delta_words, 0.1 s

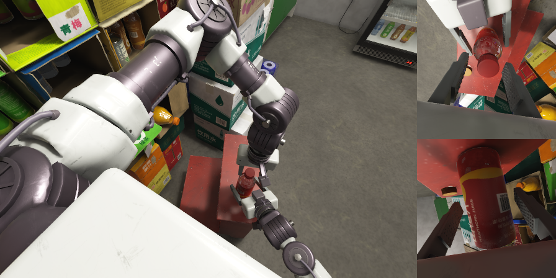R 135 731 290, -27 50 82, -95 0 -32, 88. L 138 622 283, 0 100 0, -98 0 18, 56. Camera 1295, 0 83 56, 100 0 0

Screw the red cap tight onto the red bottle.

R right 9 up 6 near 29 tipaway 0 L up 42 tipaway 0
